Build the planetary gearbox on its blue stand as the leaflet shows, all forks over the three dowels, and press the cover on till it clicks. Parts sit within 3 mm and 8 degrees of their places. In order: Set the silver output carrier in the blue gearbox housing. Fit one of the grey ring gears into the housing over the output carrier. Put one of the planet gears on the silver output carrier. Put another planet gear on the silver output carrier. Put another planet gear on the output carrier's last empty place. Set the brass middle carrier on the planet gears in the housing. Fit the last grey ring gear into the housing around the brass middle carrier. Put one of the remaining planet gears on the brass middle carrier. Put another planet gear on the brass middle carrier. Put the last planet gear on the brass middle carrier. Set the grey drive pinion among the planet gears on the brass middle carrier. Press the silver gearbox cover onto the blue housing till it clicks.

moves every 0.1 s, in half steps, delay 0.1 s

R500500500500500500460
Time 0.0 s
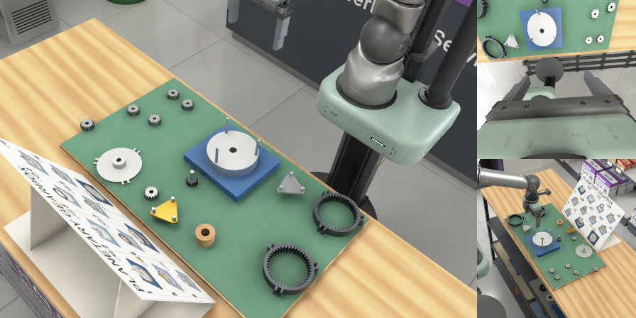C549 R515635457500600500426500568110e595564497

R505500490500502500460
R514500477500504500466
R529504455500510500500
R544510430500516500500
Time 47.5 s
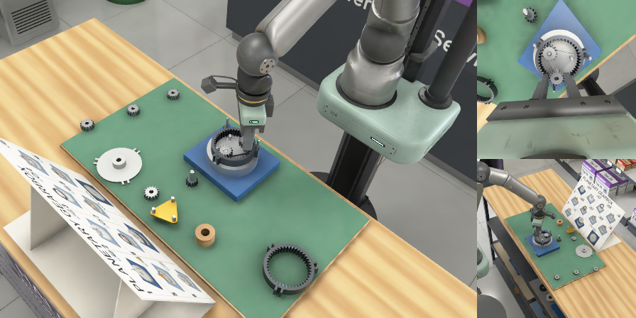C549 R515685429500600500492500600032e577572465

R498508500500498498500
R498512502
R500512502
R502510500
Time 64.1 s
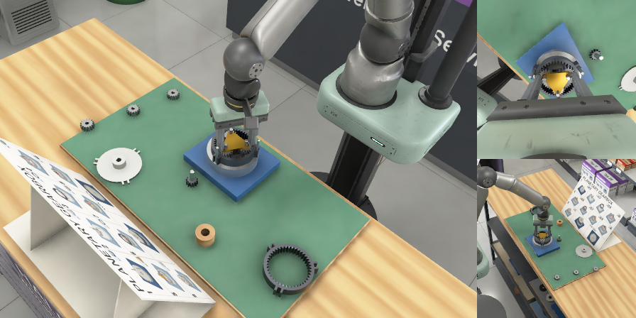C549 R509687427500600501405501470061e567573469

R503440492500502500500
R508420481500506500500
R516418460500512500500
R527430438500518500540
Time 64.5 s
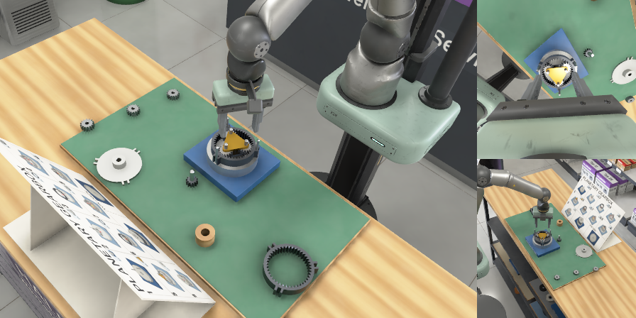C549 R511670423500600500403500475061e574570473

R533452421500522500540
R538470412500524500540
R538486408500526500516
R538496406500526500500
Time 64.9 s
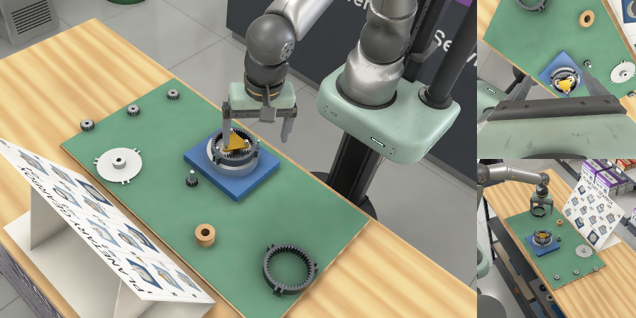C549 R518663407500600500400500490110e575571469

R540506408500526500500
R540514408500526500500
R538524410500526500500
R538536412498524500500
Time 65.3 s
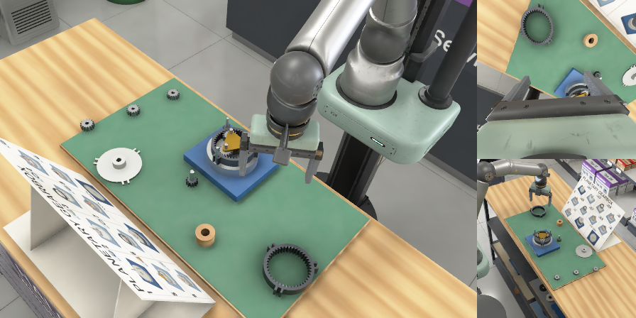C549 R528665384500600501401500513110e574577455

R535550419498522502500
R530562429498520502500
R524578442500516500500
R517586458500512500500e500540446
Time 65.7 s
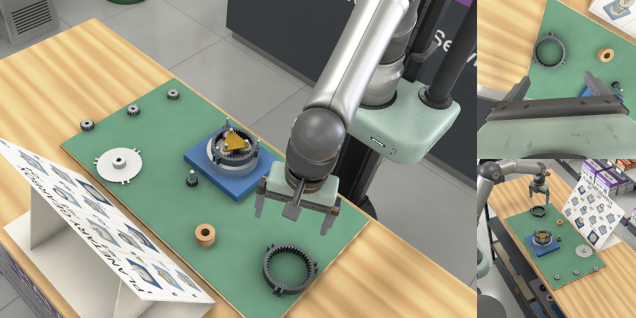C549 R535679368500600501404499528110e573585441

R511582475498508500500
R505570487
R501550494
R502532498
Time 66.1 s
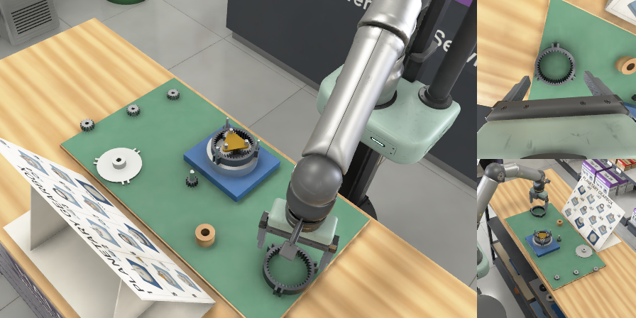C549 R537695364500600500405500532110e573592434

R502516500
hold
hold
hold
hold
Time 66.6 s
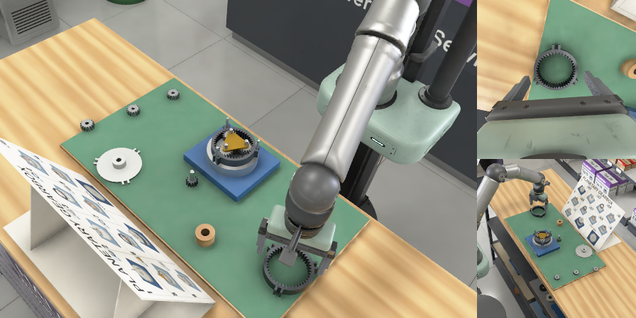C549 R537697364500600500405500532110e572592433

R500508500
R500520498
R500530498
R500534498
